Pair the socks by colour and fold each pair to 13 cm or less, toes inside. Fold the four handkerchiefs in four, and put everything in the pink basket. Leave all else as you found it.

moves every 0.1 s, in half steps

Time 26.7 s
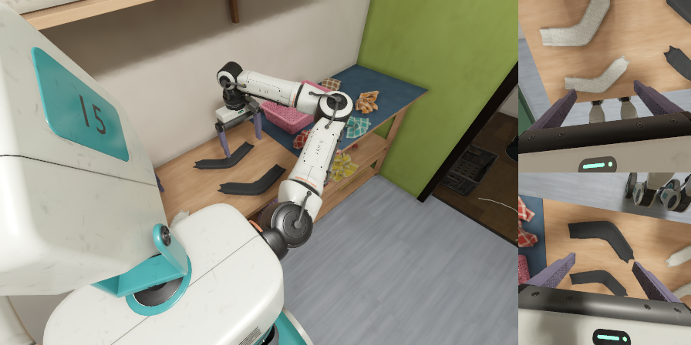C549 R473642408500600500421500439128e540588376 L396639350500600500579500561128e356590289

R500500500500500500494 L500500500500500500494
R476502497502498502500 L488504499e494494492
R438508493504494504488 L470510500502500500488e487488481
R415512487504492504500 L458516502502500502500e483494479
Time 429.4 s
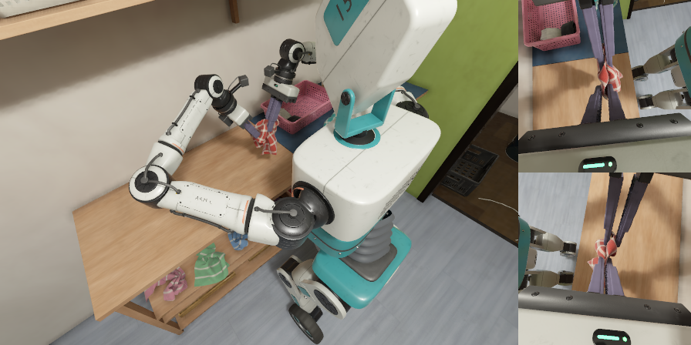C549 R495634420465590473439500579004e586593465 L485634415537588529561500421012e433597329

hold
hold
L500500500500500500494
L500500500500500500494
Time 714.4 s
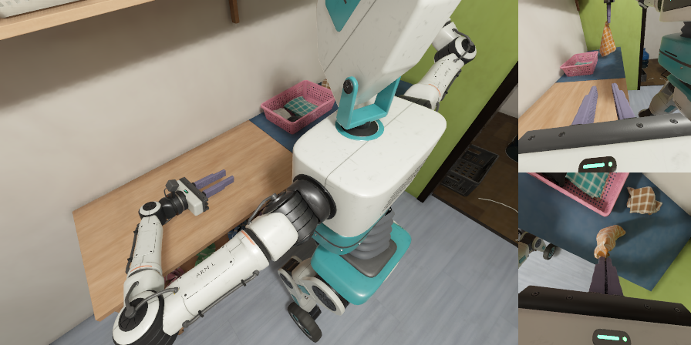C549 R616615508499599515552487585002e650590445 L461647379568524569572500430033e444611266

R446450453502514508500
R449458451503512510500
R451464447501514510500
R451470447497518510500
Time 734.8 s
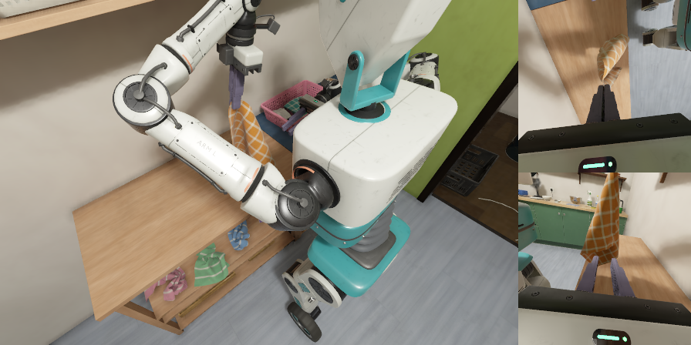C549 R513641426423524441439500579028e637605456 L474590394477597502558516420002e447550336

hold
hold
hold
hold
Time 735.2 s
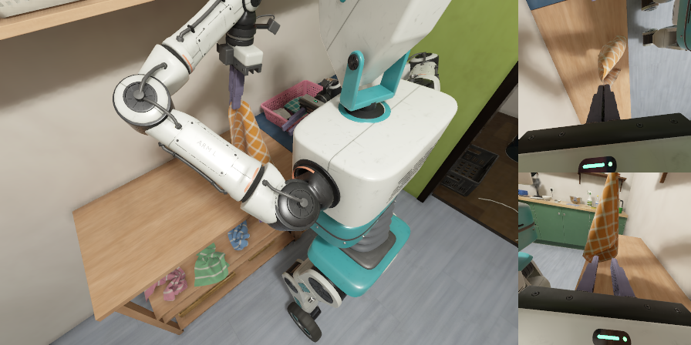C549 R513641426423524441439500579028e637605456 L474590394477597502558516420002e447550336

hold
hold
hold
hold
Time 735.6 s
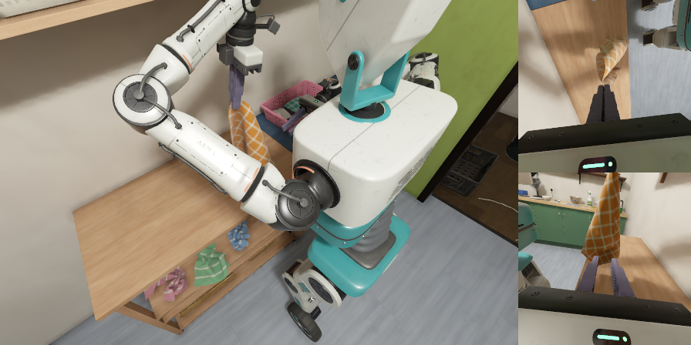C549 R513641426423524441439500579028e637605456 L474590394477597502558516420002e447550336

hold
hold
hold
hold
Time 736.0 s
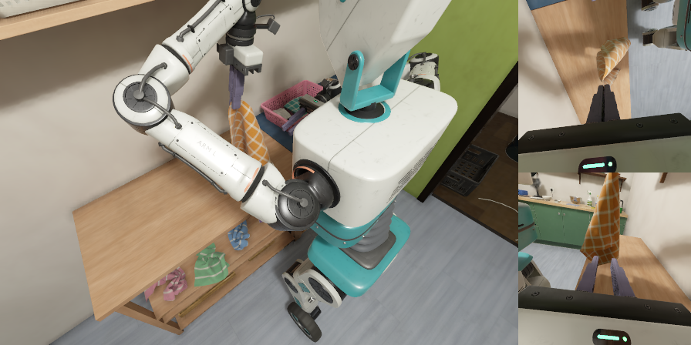C549 R513641426423524441439500579028e637605456 L474590394477597502558516420002e447550336

hold
hold
hold
hold
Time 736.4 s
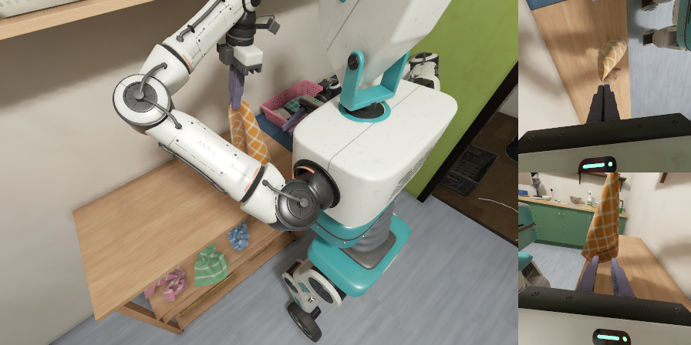C549 R513641426423524441439500579028e637605456 L474590394477597502558516420002e447550336

hold
hold
hold
hold
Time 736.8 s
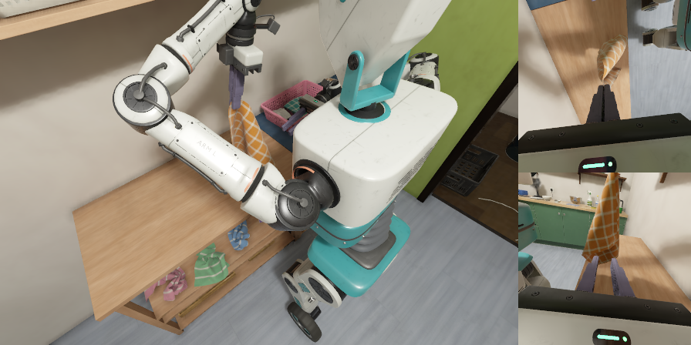C549 R513641426423524441439500579028e637605456 L474590394477597502558516420002e447550336

hold
hold
hold
hold
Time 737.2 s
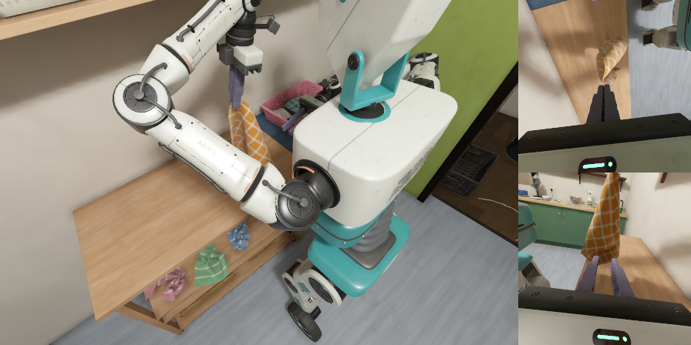C549 R513641426423524441439500579028e637605456 L474590394477597502558516420002e447550336

hold
hold
hold
hold
